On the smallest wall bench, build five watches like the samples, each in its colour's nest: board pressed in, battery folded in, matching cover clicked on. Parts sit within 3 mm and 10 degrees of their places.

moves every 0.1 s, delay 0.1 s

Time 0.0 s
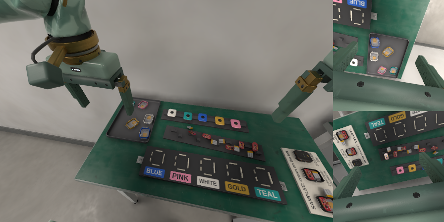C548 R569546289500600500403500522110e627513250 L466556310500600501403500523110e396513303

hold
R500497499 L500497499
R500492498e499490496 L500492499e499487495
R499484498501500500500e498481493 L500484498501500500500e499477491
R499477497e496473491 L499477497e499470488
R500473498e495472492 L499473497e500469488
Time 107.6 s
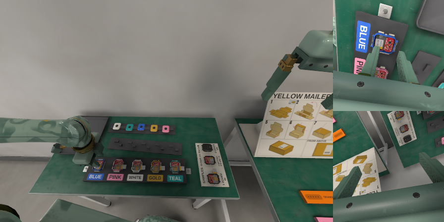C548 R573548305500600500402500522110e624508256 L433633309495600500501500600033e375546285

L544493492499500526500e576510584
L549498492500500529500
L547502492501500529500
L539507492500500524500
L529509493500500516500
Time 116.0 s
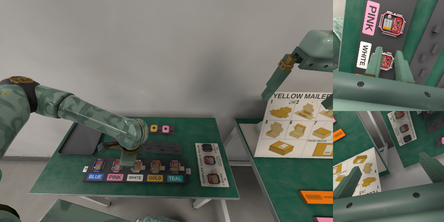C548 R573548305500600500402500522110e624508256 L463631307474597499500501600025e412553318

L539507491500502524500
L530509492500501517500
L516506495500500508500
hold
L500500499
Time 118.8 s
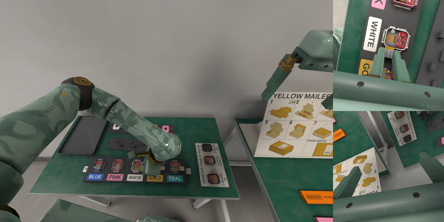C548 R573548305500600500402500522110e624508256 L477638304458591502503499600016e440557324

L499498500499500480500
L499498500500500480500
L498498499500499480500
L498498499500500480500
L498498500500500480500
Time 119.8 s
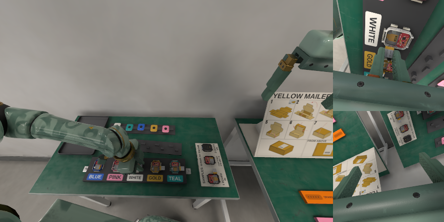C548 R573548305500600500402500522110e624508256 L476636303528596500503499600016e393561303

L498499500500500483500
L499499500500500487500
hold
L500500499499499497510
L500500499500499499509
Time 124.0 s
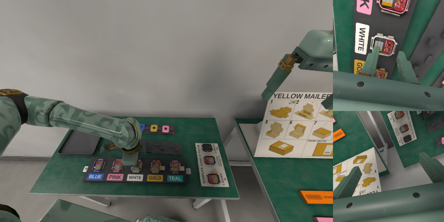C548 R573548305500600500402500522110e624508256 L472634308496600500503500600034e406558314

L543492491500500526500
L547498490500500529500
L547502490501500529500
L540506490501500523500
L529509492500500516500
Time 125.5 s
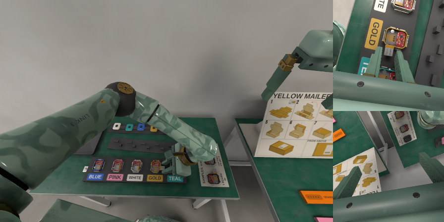C548 R573548305500600500402500522110e624508256 L499637303440580500501500600025e472557318

L498502500
hold
hold
L500500499500500500489
hold
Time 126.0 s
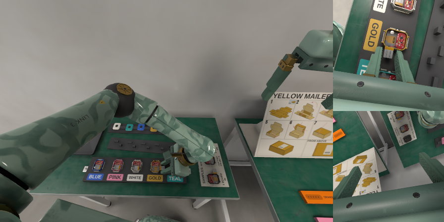C548 R573548305500600500402500522110e624508256 L498639304440580500501500600025e472558318

L500500499500500500497
hold
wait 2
L500499500500500495500
L500498500501500490500
L499498500500500485500
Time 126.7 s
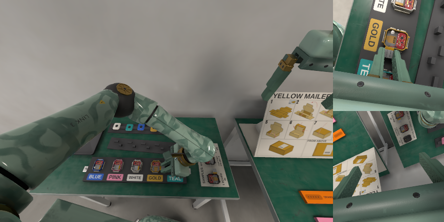C548 R573548305500600500402500522110e624508256 L498639304442581501501500600016e470557319

L499498500500499482500
L499497500500499481500
L499497500500500480500
L499498499500500480500
L499498499500500480500
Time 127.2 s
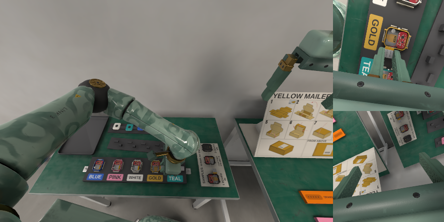C548 R573548305500600500402500522110e624508256 L498638303466594501501500600016e451558323

L499498500500500481500
L499498500501500481500
L498498500501500481500
L498498499500500480500
L498498500500500480500
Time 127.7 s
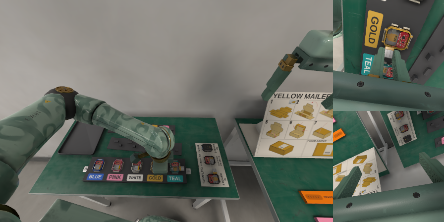C548 R573548305500600500402500522110e624508256 L497637303501600501501499600016e428563320

L498498500500500480500
L498498500500500480500
L498499499500500481500
L498499499501500484500
L499499499501500487500
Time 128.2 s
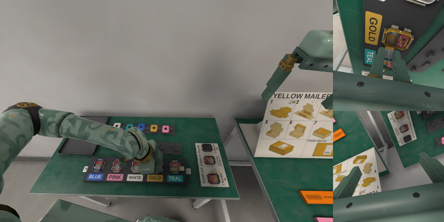C548 R573548305500600500402500522110e624508256 L497636302539592500501499600016e406568310

L500499500500499492500
L500499500500499497510
L500500500500500500500
hold
hold
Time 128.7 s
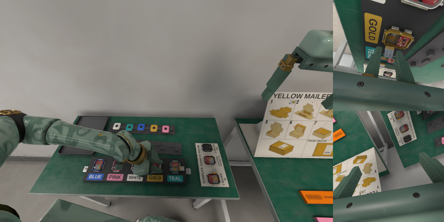C548 R573548305500600500402500522110e624508256 L496636302550587501501499600026e400569305

L501499499
L505498499500500504500
L509498500500500510508
L511499501499500520500
L511498502499500528500
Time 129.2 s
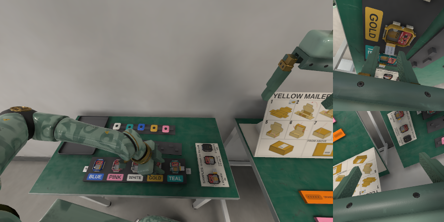C548 R573548305500600500402500522110e624508256 L498635302545590501501499600034e404569308

L508498507500500528500
L504498511500500525500
L499499512500500518500
L494500510500500511500
L491500506
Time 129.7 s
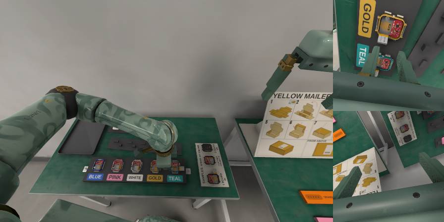C548 R573548305500600500402500522110e624508256 L501635307502600501501499600034e431562321

L488500502
L487500500
L488501499
L489503499
L491504499
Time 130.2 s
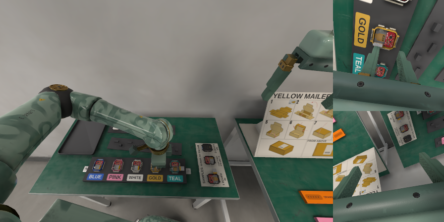C548 R573548305500600500402500522110e624508256 L495635308499600501501499600034e428561321

L492504500
L494505500
L496505500
L497504500
L498503500
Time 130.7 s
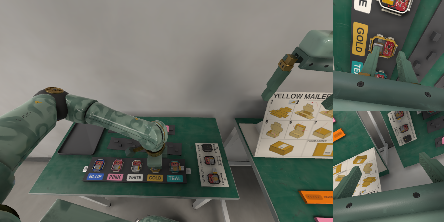C548 R573548305500600500402500522110e624508256 L492638308499600501501499600034e425562320

L499503499
L500502499
L500501499
L500501500
L500501500
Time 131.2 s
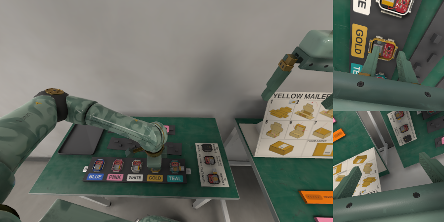C548 R573548305500600500402500522110e624508256 L491639308499600501501499600034e424563320

L500501500
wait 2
L500495500
L499490500
L500488500
L502489499500500501500
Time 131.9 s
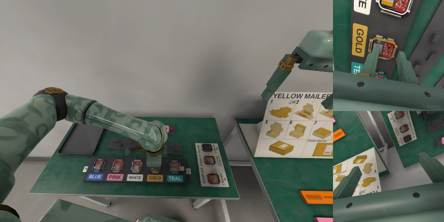C548 R573548305500600500402500522110e624508256 L491638308499600500501500600034e424562320

L510489497500501506500
L520488496500501513491
L533490494500501521500
L544493492501501527500
L548498490501501529500
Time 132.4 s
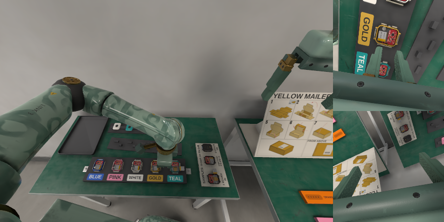C548 R573548305500600500402500522110e624508256 L499632307482598501502500600025e443556324

L547502490501501528500
L539507491500501523500e579513460
L530509493500501517500e555524460
L515507496500500509500e527519475
L505503498
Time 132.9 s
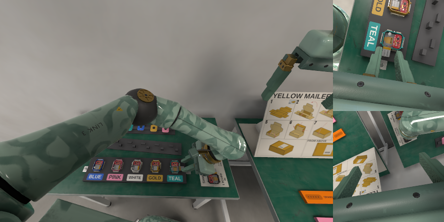C548 R573548305500600500403500522110e624508256 L519633304443582502503499600025e489558309

hold
hold
hold
hold
L496504499500500499500
